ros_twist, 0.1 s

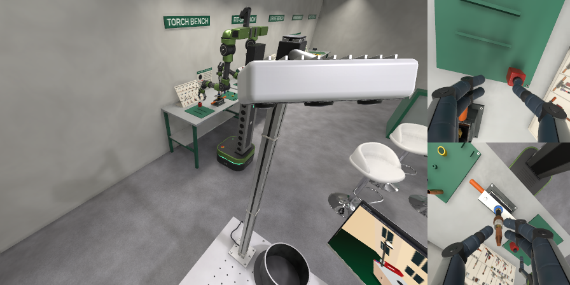R 424 -106 1092, -1 0 -100, -74 67 1, 18, tips 0 -18 145, 12 16 146, -12 17 147. L 509 163 912, -1 -1 -100, 99 14 -1, 47, tips 0 32 146, 12 -32 146, -12 -31 146. Base. Camera -1061 1830 1866, 51 -62 -59, -77 -64 1

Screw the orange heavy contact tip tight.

right_twist: {linear: {x: 0.008, y: 0.000, z: 0.000}, angular: {x: 0.03, y: 0.01, z: 1.52}}
right_gripper: {position: 0.011}
right_thumb: {thumb_x: 0.000, thumb_y: 0.025, thumb_z: 0.000}
right_index: {index_x: 0.000, index_y: -0.029, index_z: 0.000}
right_middle: {middle_x: 0.000, middle_y: -0.025, middle_z: 0.000}
left_twist: {linear: {x: 0.000, y: 0.000, z: 0.000}, angular: {x: 0.00, y: 0.00, z: 0.00}}
left_gripper: {position: 0.047}
left_thumb: {thumb_x: 0.000, thumb_y: 0.000, thumb_z: 0.000}
left_index: {index_x: 0.000, index_y: 0.000, index_z: 0.000}
left_middle: {middle_x: 0.000, middle_y: 0.000, middle_z: 0.000}
cmd_vel: {linear: {x: 0.000, y: 0.000}, angular: {z: 0.00}}
